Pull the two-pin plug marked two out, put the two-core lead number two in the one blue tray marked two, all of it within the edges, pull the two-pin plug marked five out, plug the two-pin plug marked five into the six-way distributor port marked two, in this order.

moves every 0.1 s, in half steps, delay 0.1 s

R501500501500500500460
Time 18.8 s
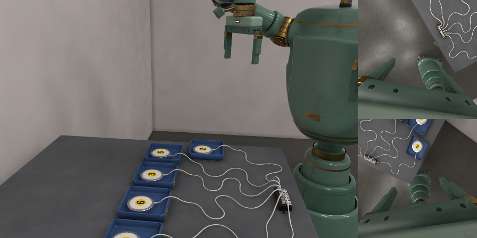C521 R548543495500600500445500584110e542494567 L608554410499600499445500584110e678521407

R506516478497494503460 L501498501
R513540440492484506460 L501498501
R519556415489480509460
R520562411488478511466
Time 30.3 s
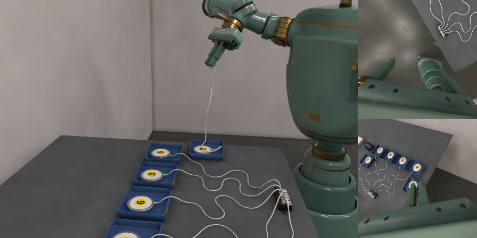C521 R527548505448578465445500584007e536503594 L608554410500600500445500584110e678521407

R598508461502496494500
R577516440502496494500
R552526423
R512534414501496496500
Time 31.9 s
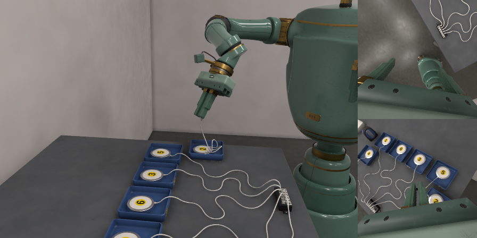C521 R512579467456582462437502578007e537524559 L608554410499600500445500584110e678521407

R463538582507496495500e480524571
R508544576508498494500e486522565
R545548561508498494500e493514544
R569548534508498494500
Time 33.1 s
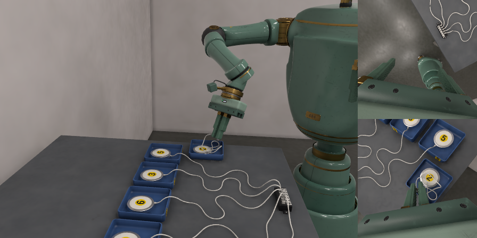C521 R530604481466589470432500574007e535534565 L608554410500600499445500584110e678521407

R483524495
R491512498
hold
hold
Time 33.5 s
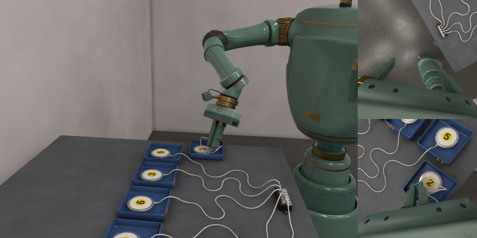C521 R526609479467589470432500573007e536538564 L608554410500600499445500584110e678521407

hold
R499498501501500499512
hold
hold
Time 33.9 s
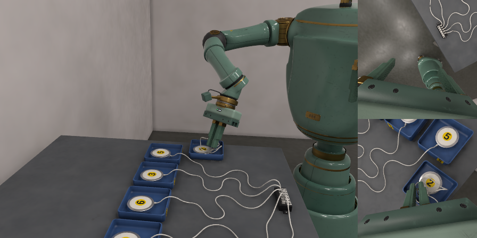C521 R526609479468590470432500573019e536538564 L608554410500600499445500584110e678521407

hold
R504490504
R510474509
R511466512500492500509
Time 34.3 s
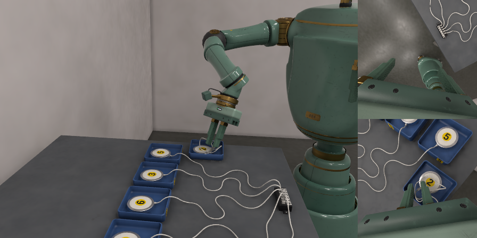C521 R527608480468590470432500573019e536537564 L608554410500600500445500584110e678521407

R506468508503480497500
R500474506508470494500
R497476503510468495500
R499476504508468494500
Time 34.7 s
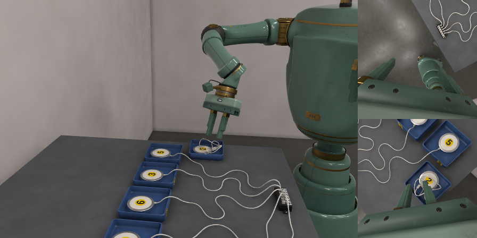C521 R528601481475592469421499561028e534532567 L608554410500600500445500584110e678521407

R500476506508468494500
R499476504508468494500
R500478503507468495500
R500480503505476497500
